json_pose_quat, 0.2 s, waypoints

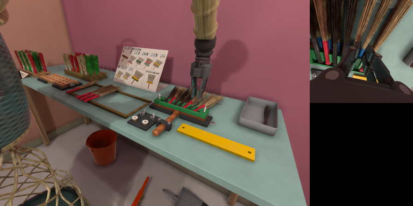R 780 -394 88, 1 -1 -100, 17 -99 1, 19. Base. Camera 175 -690 355, 65 62 -45, 70 -72 2
{"arm": {"position": [0.780, -0.394, 0.088], "rotation": [0.004, 0.996, 0.085, 0.004], "gripper": 0.019}, "base": [0.000, 0.000, 0.000]}

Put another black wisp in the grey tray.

{"arm": {"position": [0.763, -0.357, 0.083], "rotation": [0.000, 0.996, 0.091, 0.000]}}
